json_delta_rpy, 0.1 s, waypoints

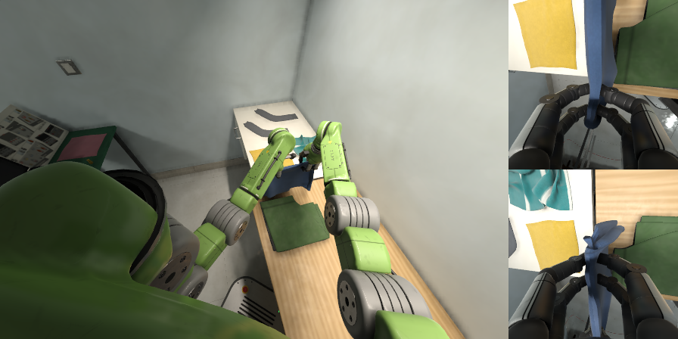R 690 52 1051, 18 16 -97, -74 -63 -24, 3, tips 19 -10 145, 18 9 145, -18 9 145, -18 -9 145. L 573 188 1051, 18 16 -97, -74 -62 -24, 3, tips 18 11 145, 18 -8 144, -18 -11 145, -18 10 144. Base. Camera 104 36 1685, 55 28 -78, 45 -89 0

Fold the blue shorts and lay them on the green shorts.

{"right": {"position": {"x": -20.3, "y": -17.9, "z": -13.0}, "rotation": {"roll": -0.1, "pitch": 0.1, "yaw": -0.2}, "grip": 0.00, "thumb": {"thumb_x": -0.6, "thumb_y": 22.2, "thumb_z": -12.6}, "index": {"index_x": 0.0, "index_y": -31.4, "index_z": -19.1}, "middle": {"middle_x": 0.0, "middle_y": -31.8, "middle_z": -19.2}, "ring": {"ring_x": 0.0, "ring_y": 31.3, "ring_z": -19.7}}, "left": {"position": {"x": -20.8, "y": -18.0, "z": -12.8}, "rotation": {"roll": 0.1, "pitch": -0.5, "yaw": -0.7}, "grip": 0.00, "thumb": {"thumb_x": 0.7, "thumb_y": -21.7, "thumb_z": -11.9}, "index": {"index_x": 0.0, "index_y": 28.4, "index_z": -16.8}, "middle": {"middle_x": 0.0, "middle_y": 30.9, "middle_z": -18.3}, "ring": {"ring_x": 0.0, "ring_y": -30.3, "ring_z": -17.8}}, "base": {"forward": 0.4, "left": 0.4, "turn_left": 0.0}}
